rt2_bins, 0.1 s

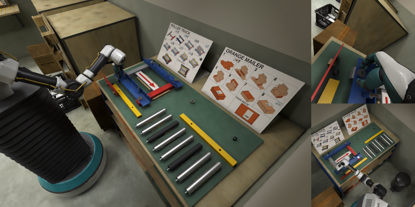R 565 -262 61, 0 0 -100, 50 87 0, 32, tips 15 24 125, 24 70 125, 7 70 125, -10 40 63, -21 39 58. Base. Camera -34 -1068 757, 53 43 -73, 58 -81 -6

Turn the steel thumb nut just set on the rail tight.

0 127 129 128 128 128 128 187 129 132 127 128 126 128 127 126 128 128 129 128 128 128 128 128 128 128
